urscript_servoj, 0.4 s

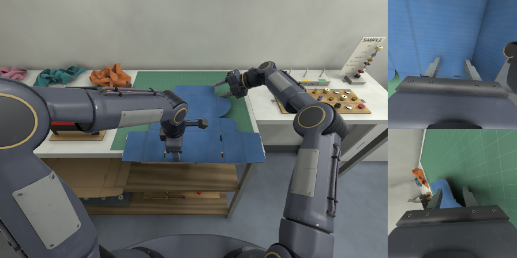R joints 12 64 23 39 14 63 8, 730 -110 859, 29 76 -58, -20 -54 -82, 50. L joints -26 28 3 105 -28 53 -45, 428 57 836, 12 0 -99, -99 1 -12, 60. Torso joints 367. Base. Head 0 49. Camera 51 -1 1378, 66 0 -76, 0 -100 0
servoj([0.2097, 1.1147, 0.4033, 0.6809, 0.2394, 1.1024, 0.1420]) # right
rq_move(138) # right
servoj([-0.4547, 0.4934, 0.0502, 1.8382, -0.4886, 0.9327, -0.7865]) # left
rq_move(116) # left
set_torso([0.367])
set_base([0.000, 0.000, 0.0000])
set_head([-0.0019, 0.8538])

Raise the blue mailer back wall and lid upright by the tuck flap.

servoj([0.1868, 1.1134, 0.3998, 0.7004, 0.2394, 1.0697, 0.1587]) # right
servoj([-0.4634, 0.4918, 0.0444, 1.8535, -0.5057, 0.9112, -0.7683]) # left
set_base([0.000, 0.000, -0.0001])
